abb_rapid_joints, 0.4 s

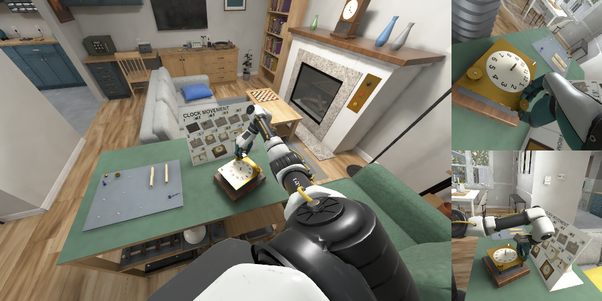R joints 35 39 61 69 -108 -95, 448 -448 97, 0 0 -100, 5 100 0, 21, tips 14 28 125, 24 63 126, 6 64 125, -9 40 66, -21 39 59. Torso joints 444. Base. Head -35 46. Camera 58 -53 698, 57 -40 -72, -58 -81 0
MoveAbsJ [35.4,39.3,61.3,69.4,-108.4,-95.1], vmax, fine, tool0;
g_MoveTo 20.9;
Set_thumb [13.7,27.9,124.6];
Set_index [24.0,63.4,125.8];
Set_middle [6.5,64.3,125.2];
Set_ring [-9.5,40.0,65.6];
Set_little [-21.0,39.0,59.5];
Set_torso [444.0];
Set_base [0.0,0.0,0.0];
Set_head [-35.5,45.8];

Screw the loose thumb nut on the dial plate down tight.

MoveAbsJ [32.0,41.2,65.1,72.8,-104.3,-88.8], vmax, fine, tool0;
g_MoveTo 4.1;
Set_thumb [15.9,39.4,121.5];
Set_index [23.1,55.3,123.9];
Set_middle [6.0,57.9,123.2];
Set_ring [-9.5,40.0,64.1];
Set_little [-21.2,39.5,59.2];
Set_base [-0.1,0.0,0.0];
